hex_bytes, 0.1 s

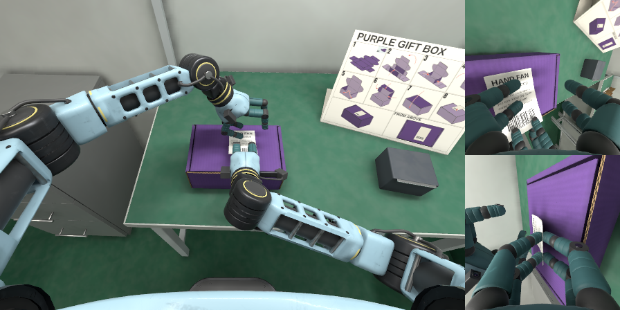R 29 499 327, 1 55 84, -1 84 -55, 0, tips 19 -6 131, 19 6 130, -19 6 130, -19 -5 130. L 57 483 402, 57 82 0, 82 -57 -4, 60, tips 19 38 120, 19 -38 120, -19 -38 120, -19 38 120. Base. Head 0 57. Camera 640, 0 84 54, 100 0 0

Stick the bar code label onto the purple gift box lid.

80382780D7C1800800FF38008008008008008008008008008008008007F17D3844800800800784800800800800800800800800800800800800800800800800800
